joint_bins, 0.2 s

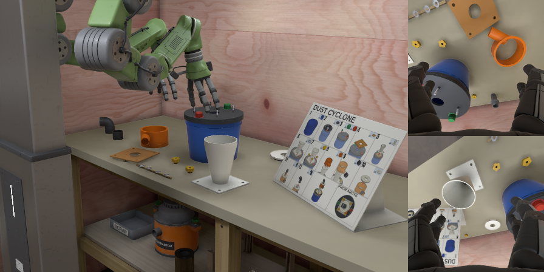R joints -20 -37 88 65 42 -139 3, 450 -110 263, 18 -13 -98, 40 92 -5, 122, tips 18 -70 147, 18 69 147, -18 69 147, -18 -69 147. L joints 5 -4 69 46 55 -137 -60, 548 227 234, 6 -5 -100, 32 95 -3, 126, tips 18 87 139, 18 -86 139, -18 -85 139, -18 86 139. Torso joints 812. Base. Camera -667 -1256 594, 67 69 -27, 72 -70 0

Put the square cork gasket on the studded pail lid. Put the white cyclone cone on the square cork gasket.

142 123 110 141 103 150 149 247 128 128 128 128 128 128 128 128 128 128 128 128 131 95 138 137 111 149 138 255 128 128 128 128 128 128 128 128 128 128 128 128 130 128 128 128
